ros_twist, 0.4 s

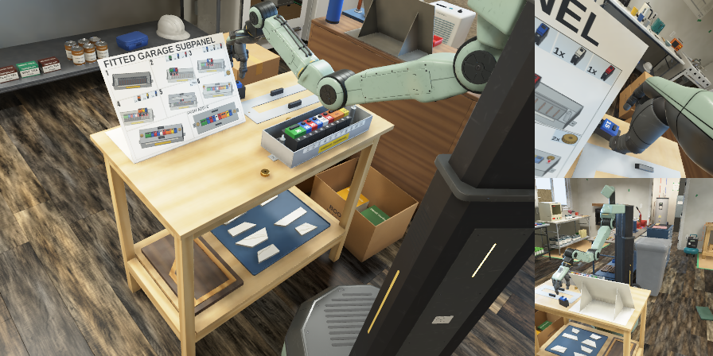R 703 482 123, -1 -1 -100, 91 41 -1, 43, tips 19 13 148, 19 99 150, 8 52 89, -13 49 80. Base. Camera -681 572 797, 75 -14 -64, -9 -99 10

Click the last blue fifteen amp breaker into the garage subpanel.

twist: {linear: {x: 0.001, y: 0.001, z: -0.016}, angular: {x: 0.00, y: 0.00, z: 0.00}}
gripper: {position: 0.041}
thumb: {thumb_x: 0.000, thumb_y: 0.006, thumb_z: 0.000}
index: {index_x: 0.000, index_y: -0.006, index_z: 0.000}
middle: {middle_x: 0.000, middle_y: 0.000, middle_z: 0.000}
ring: {ring_x: 0.000, ring_y: 0.000, ring_z: 0.000}
cmd_vel: {linear: {x: 0.000, y: 0.000}, angular: {z: 0.000}}
